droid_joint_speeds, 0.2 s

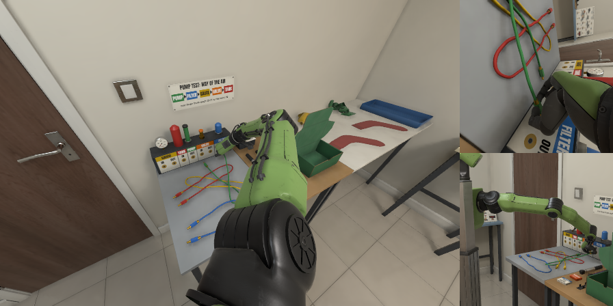R joints -46 90 55 40 21, 377 -702 40, 44 -49 -76, 57 80 -18, 2, tips 18 34 106, 19 58 107, 6 45 63, -10 44 56. Torso joints 648. Base. Head -69 40. Camera 81 -79 612, 28 -71 -64, -93 -36 0

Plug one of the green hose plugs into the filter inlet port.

[-0.26, 0.26, 0.04, -0.14, 0.11, 1.00, 0.005, 0.020, -0.015, 0.006, -0.015, -0.016, 0.000, 0.000, 0.000, 0.000, 0.000, 0.000, -0.013, 0.000, 0.000, 0.00, 0.00, 0.00]
